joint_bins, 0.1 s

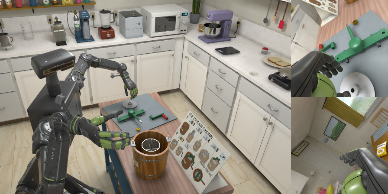R joints 55 67 13 127 38 -89 127, 407 -435 1455, 95 26 15, 27 -96 -4, 96, tips 15 -12 123, 21 106 124, 4 106 125, -13 107 122, -28 104 102. L joints 48 95 -74 72 143 -60 -91, 336 585 911, 1 1 -100, -69 73 0, 45, tips 15 -16 124, 21 -77 125, 4 -77 125, -13 -77 122, -28 -80 109. Torso joints 451. Base. Camera 489 -1047 1946, -1 84 -54, 100 3 1

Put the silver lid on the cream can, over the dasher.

128 128 128 128 128 128 128 255 128 128 128 128 128 128 128 128 128 128 128 128 128 128 128 126 125 125 122 132 129 122 120 128 128 128 128 128 128 128 128 128 128 128 128 128 128 128 128 128 128 128
